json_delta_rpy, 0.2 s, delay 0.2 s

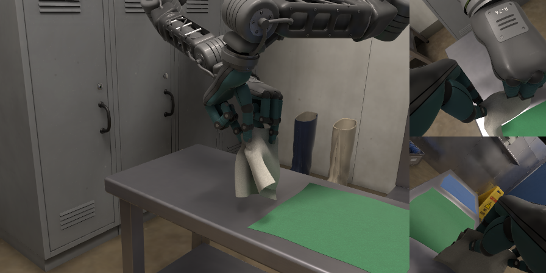R 469 289 583, 20 33 -92, 6 94 35, 0, tips 16 38 125, 18 52 126, 6 45 63, -10 43 56. L 548 276 602, -7 36 -93, 3 93 36, 0, tips 15 -34 125, 17 -49 125, 6 -45 63, -10 -43 56. Camera 1155 685 831, -74 -60 -30, -64 77 2

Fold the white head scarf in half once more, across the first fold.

{"left": {"position": {"x": 0.3, "y": 1.0, "z": 0.5}}}
